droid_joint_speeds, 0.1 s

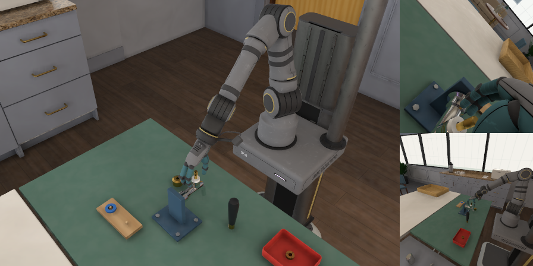R joints 111 13 111 133 -38 17 31, 445 -9 130, 0 0 -100, 100 -3 0, 51, tips 12 7 105, 20 71 105, 5 71 106. Torso joints 502. Base. Camera 943 516 899, -54 -55 -64, -72 70 0

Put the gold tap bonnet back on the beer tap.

[0.22, 0.19, 0.31, -0.08, -0.10, 0.26, 0.06, 0.37, 0.000, 0.000, 0.000, 0.000, 0.000, 0.000, 0.000, 0.000, 0.000, 0.000, 0.000, 0.000, 0.00]
